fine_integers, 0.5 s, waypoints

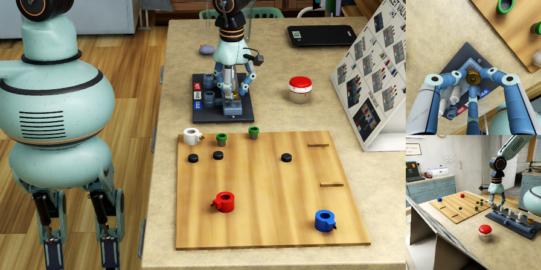R -224 -496 935, 0 -1 -100, -24 97 -1, 30, tips 0 -24 147, 21 10 146, -20 11 146. Base. Camera -1763 -421 1697, 87 0 -50, -1 -100 -2
-22351,-49642,93484,3730,-31150,133,3025,0,-2352,14668,2074,999,14640,-2025,1055,14589,0,0,0

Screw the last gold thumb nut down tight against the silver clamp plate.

-22311,-49594,94007,19252,-24711,122,3139,0,-2341,14649,2083,982,14621,-2092,1104,14591,-14,-8,0
